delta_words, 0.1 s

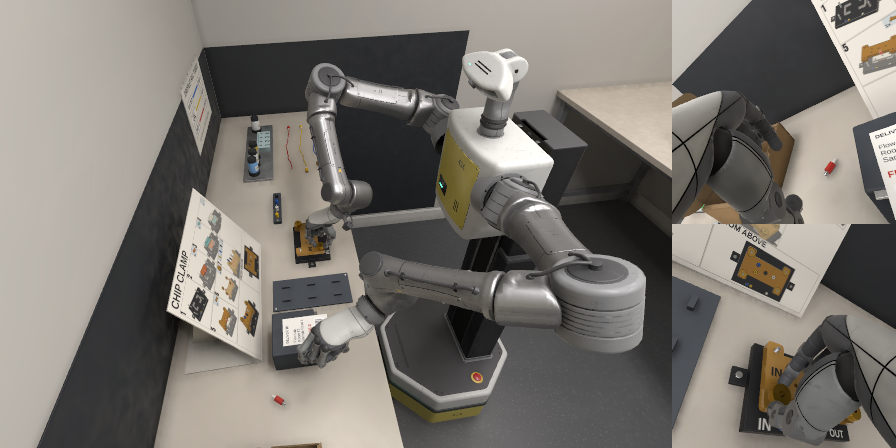R -69 838 822, 0 100 0, -98 0 22, 8, tips 16 35 131, 17 69 134, 7 48 68, -11 46 60. L -50 748 396, -30 94 -16, 83 34 45, 34, tips 14 -16 125, 16 -86 127, 7 -47 80, -11 -43 71. Base. Camera 891, -2 67 74, 100 2 0

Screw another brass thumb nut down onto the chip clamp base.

R left 1 tipaway 0 close 8t502508498i501493498m500500500r500499501 L right 0 open 1t500501500i500500500m500500500r500500500 B500500500
